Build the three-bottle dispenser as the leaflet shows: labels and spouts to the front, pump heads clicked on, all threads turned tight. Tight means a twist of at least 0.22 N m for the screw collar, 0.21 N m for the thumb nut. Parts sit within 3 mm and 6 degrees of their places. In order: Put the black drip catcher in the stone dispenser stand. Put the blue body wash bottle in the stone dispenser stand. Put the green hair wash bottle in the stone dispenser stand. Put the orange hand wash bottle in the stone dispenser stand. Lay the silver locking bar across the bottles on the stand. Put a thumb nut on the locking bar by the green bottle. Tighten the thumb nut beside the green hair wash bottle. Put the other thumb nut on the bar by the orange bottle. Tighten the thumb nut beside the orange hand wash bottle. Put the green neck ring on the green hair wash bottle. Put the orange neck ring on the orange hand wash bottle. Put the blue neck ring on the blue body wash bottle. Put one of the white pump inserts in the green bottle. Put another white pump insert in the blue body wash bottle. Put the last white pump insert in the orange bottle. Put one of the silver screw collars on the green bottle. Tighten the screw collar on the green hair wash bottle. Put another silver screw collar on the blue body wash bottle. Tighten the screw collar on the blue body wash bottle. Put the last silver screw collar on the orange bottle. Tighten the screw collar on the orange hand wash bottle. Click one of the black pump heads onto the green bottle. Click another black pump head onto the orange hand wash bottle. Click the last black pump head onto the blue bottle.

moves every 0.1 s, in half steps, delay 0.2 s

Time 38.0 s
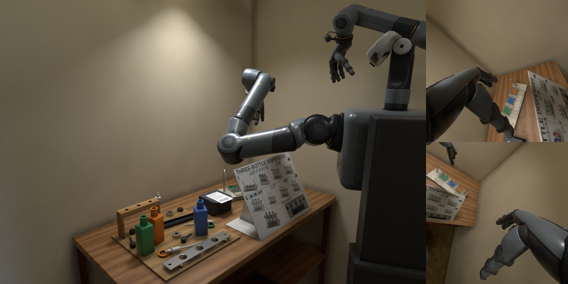C513 R640501563535592482490522597096t517487622i529606623m506607625r482607621e701478508 L559552589500600500469500405096t517513622i529394623m506393625r482393621e522564506

hold
hold
hold
hold
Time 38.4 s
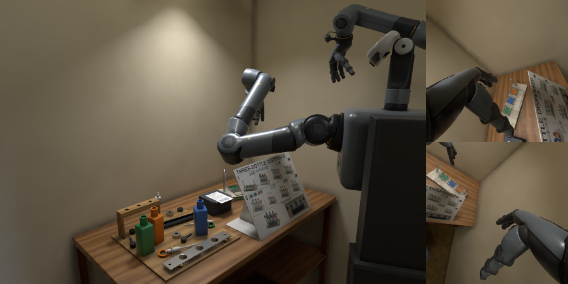C513 R640501563535592482490522597096t517487622i529606623m506607625r482607621e701478508 L559552589500600500469500405096t517513622i529394623m506393625r482393621e522564506

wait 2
Lr501511501
Lr504542495
Lr505563468
Lr503550450
Lr501522458
Lr500504480
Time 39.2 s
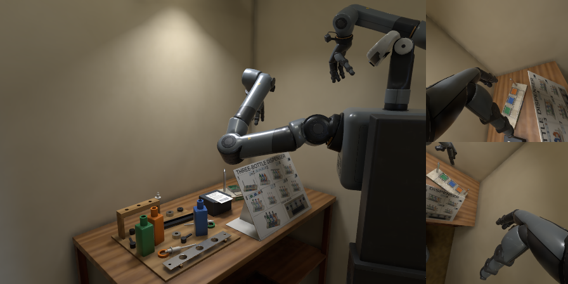C513 R640501563535592482490522597096t517487622i529606623m506607625r482607621e701478508 L559552589500600500469500405096t517513622i529394623m506393625r487450602e522564506

Lr500501493
Lm500501500r500499495
L487516494500504500500t500494502i499506501m500506500r500499496
L465540487500510500500t500489502i499511501m500512500
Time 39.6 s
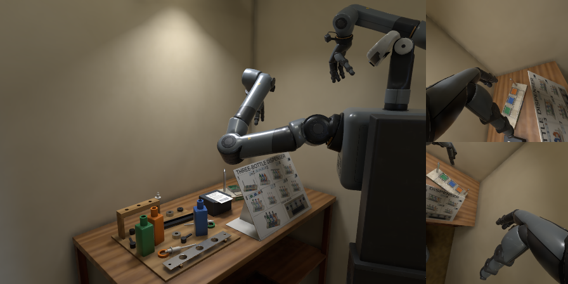C513 R640501563535592482490522597096t517487622i529606623m506607625r482607621e701478508 L559552589500600500469500405096t517513622i529394623m506393625r487461570e522564506

L446562480500514500500t500488501i499511500m500512500
L434574476500518500500t500488500i499512500m500512500
L430578473500520500500t500490500i499512500m500512500
L430580473498520501500t500489500i499513500m500512500
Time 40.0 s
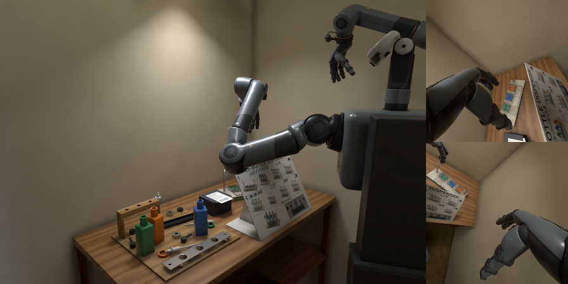C513 R641501563535592482490522597096t517487622i529606623m506607625r482607621e701478508 L550561586500600500462500408079t517501624i528406624m506406625r487460567e523571501

L433578474498520501500t500487500i499512500m500512500
L432578472498520501500t500489500i499512500m500512500
L430580473498520501500t500490500i499512500m500512500
L430580473500520500500t500491500i499511500m500512500
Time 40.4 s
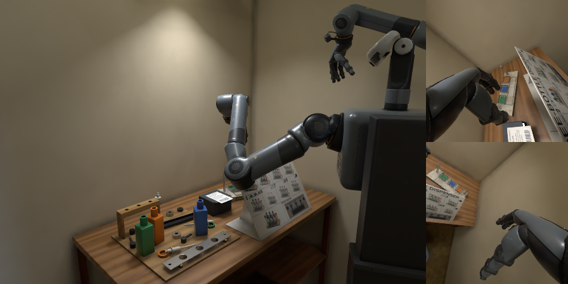C513 R640501563535592482490522597096t517487622i529606623m506607625r482607621e701478508 L534579580500600500448500414049t517487624i526422625m506421625r487460567e528582491

L430578473500518500500t500490500i500505500m500505500
L430578473500518500500t500498500i500501500
L433578474498520501500t501491498i499506499m500506498r500500499
L433578474498520501500t500498500i500502500m500503500r500500501
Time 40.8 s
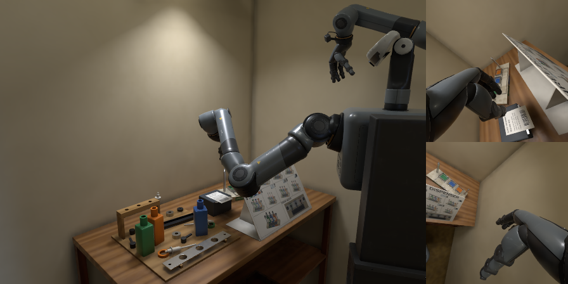C513 R640501563535592482490522597096t517487622i529606623m506607625r482607621e701478508 L518596574501600500437501423026t517475624i525434625m506433625r487460567e531586485

L432578475500520500500t500493498i500503499m500503499r500500499
L432580475501520502500t501483495i499508498m500507498r500500497
L434578476501520502500t500498500i500501500m500501500r500500499
L436578475498520501500t499506502i500496501m500497501r500500501
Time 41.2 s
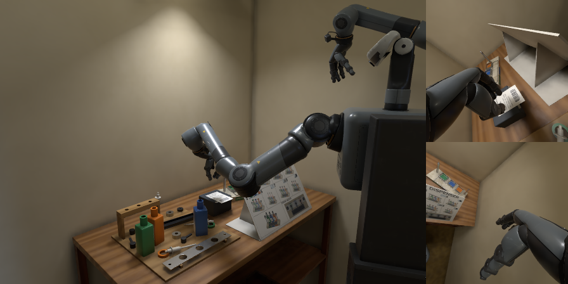C513 R640501563535592482490522597096t517487622i529606623m506607625r482607621e701478508 L503614569501600500425501433016t517469623i525437624m506437624r487460566e531586485

L437582476499518503500r500500502
L441582479501518502500
L456576483501516502500
L476562492501512502500
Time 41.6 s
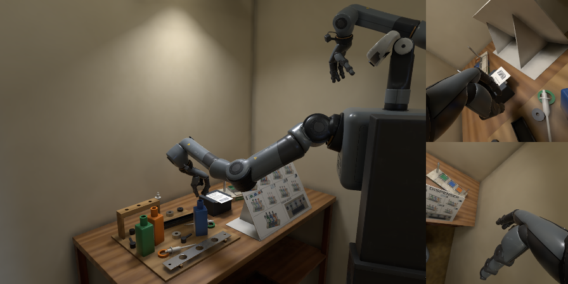C513 R640501563535592483490522597096t517487622i529606623m506607625r482607621e701478508 L488632564501600500417501445019t517471623i525436624m506435624r487460566e529584492

L491540497499506503500
hold
hold
hold
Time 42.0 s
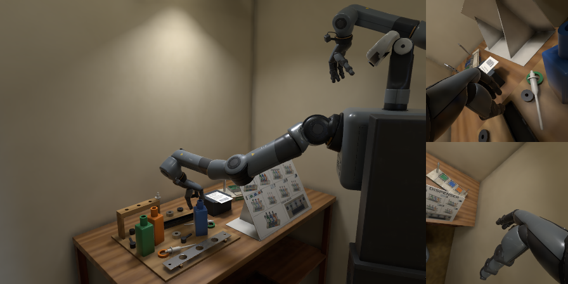C513 R640501563535592482490522597096t517487622i529606623m506607625r482607621e701478508 L483644562500600500413500451020t516472624i525435624m506435624r487460566e529582501

L500500500
hold
hold
Le492488495
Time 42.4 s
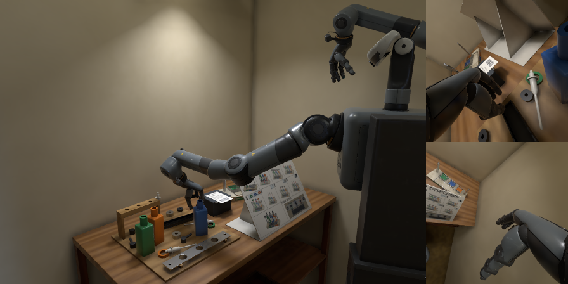C513 R640501563535592482490522597096t517487622i529606623m506607625r482607621e701478508 L483644562500600500413500451020t516472624i525435624m506435624r487460566e529582501

L500498500e482472488
Le479460485
L499498498e479458490
Le480456494
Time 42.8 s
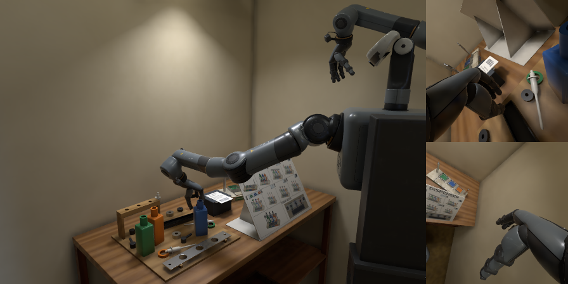C513 R640501563535592482490522597096t517487622i529606623m506607625r482607621e701478508 L483644562500600500413500451020t516472624i525435624m506435624r487460566e527579500

Le483456499
L497498499e489462502
Le495478503
hold
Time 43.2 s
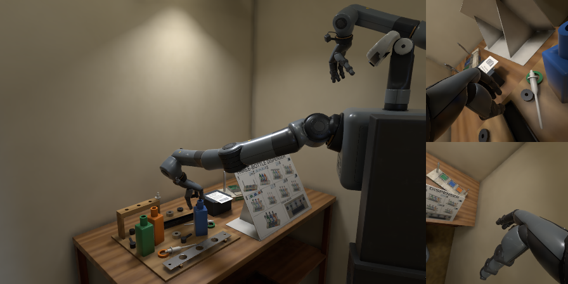C513 R640501563535592482490522597096t517487622i529606623m506607625r482607621e701478508 L483644562500600499413500451020t516472624i525435624m506435624r487460566e523570498

hold
hold
L503520501
L504538502
L503542505
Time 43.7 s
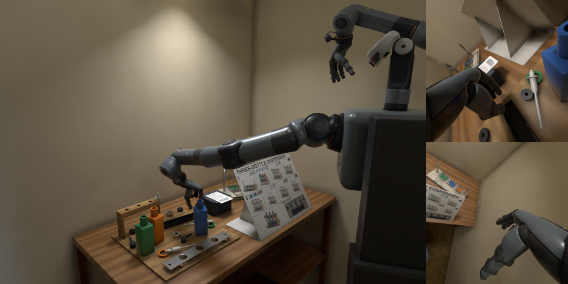C513 R640501563535592482490522597096t517487622i529606623m506607625r482607621e701478508 L483644562500600500413500451020t516472624i525435624m506435624r487460566e522567499

L502538503
L501532502
L499524498
L501516497
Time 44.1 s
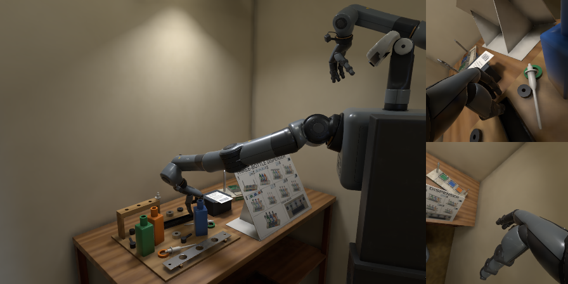C513 R640501563535592482490522597096t517487622i529606623m506607625r482607621e701478508 L484652562501600500413500451020t516472624i525435624m506435624r487460566e524572504

hold
hold
hold
L502506499t500498500i500502500m500502500
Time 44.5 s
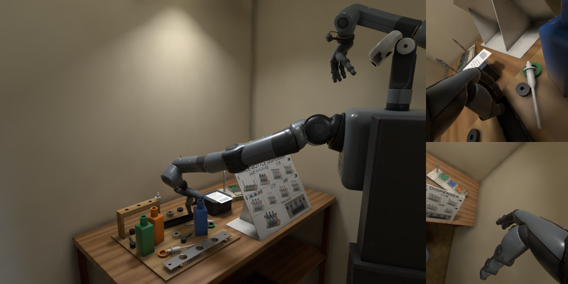C513 R641501562535592483490522597096t517487622i529606623m506607625r482607621e701478508 L484654562499600500413499451020t516472623i525435624m506435624r487460566e525573506

L502498499t500496500i500504500m500504500
L498498497i500504500m500504500
L497498495t500496500i500505500m500504500
Lt500497500i500505500m500504500
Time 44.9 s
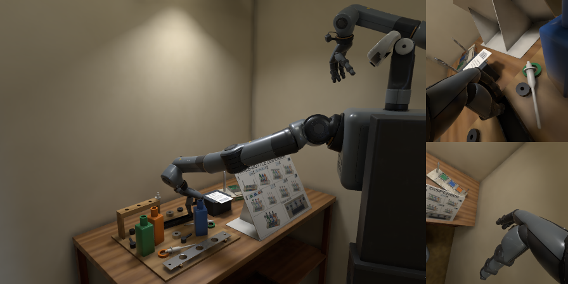C513 R641501563535592482490522597096t517487622i529606623m506607625r482607621e701478508 L484653562500600499413499451017t517470623i525437625m506437624r487460566e524573505

Lt500497500i500505500m500504500
Lt500497500i500505500m500504500
Lt500497500i500505500m500504500
Lt500497500i500505500m500505500
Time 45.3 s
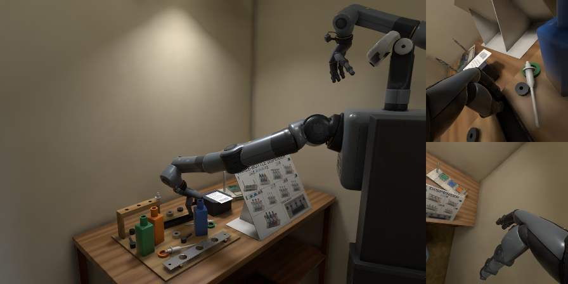C513 R640501563535592482490522597096t517487622i529606623m506607625r482607621e701478508 L483653562500600500413500451007t517465623i524443625m506442624r487460566e524572505

Lt500500501i500501499m500502500
Lt501492497i500505497m500503498r500500499
Lt502482493i499509496m500506496r500500497
Lt503476489i499513495m500509494
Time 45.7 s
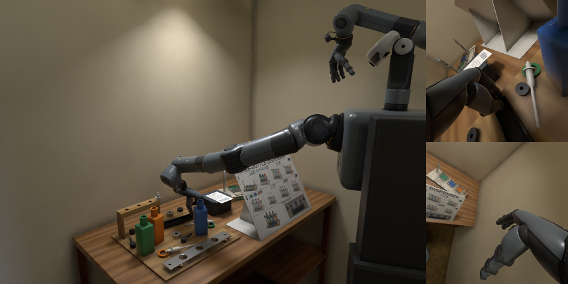C513 R640501563535592482490522597096t517487622i529606623m506607625r482607621e701478508 L483653562500600500413500451001t517464624i524446625m506447624r487460566e524572505

L500498500r500500497
L500494500i499514494m500509495r500500497
L500490500495500510500r500500497
L501488502487500520500r500500497
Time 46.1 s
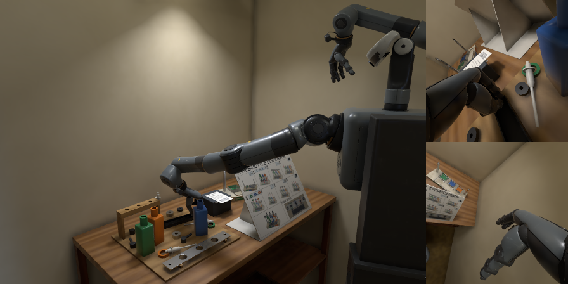C513 R640501563535592482490522597096t517487622i529606623m506607625r482607621e701478508 L483653562500600500413500451000t517461622i524447625m506448623r487460563e524572505

L504488502484500523500
L504488502484500523500m500509496r500499497
L503490505486500523500
L503488505487500520500e490466492
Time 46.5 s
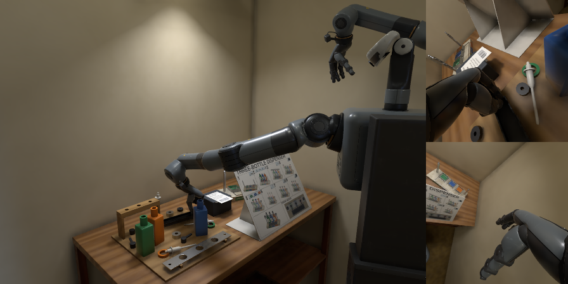C513 R640501563535592482490522597096t517487622i529606623m506607625r482607621e701478508 L483651562489599492414486452000t517461623i524447624m506448623r487460560e522569499

L503480501491500513500t503477490r500499499
L500474500
L500482500
hold
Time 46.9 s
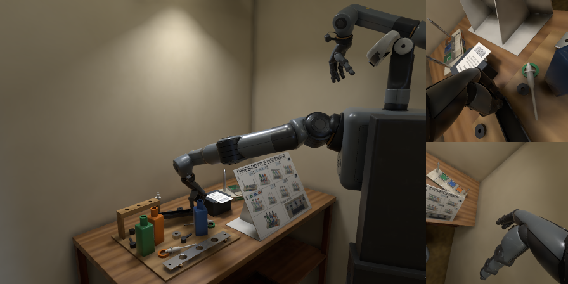C513 R640501563535592482490522597096t517487622i529606623m506607625r482607621e701478508 L484648562475595483417470454000t517461623i524447624m506448623r487458557e520562496

L500498500
hold
L501494502
L508466505
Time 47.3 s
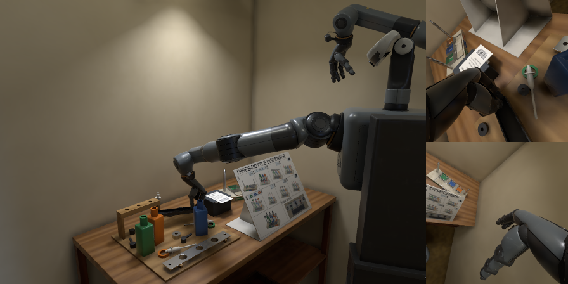C513 R640501563535592482490522597096t517487622i529606623m506607625r482607621e701478508 L484646562475595483417470454000t516461623i524447624m506448623r487458557e520561496

L514434510
L513414509498500501500
L510410505
L507406503
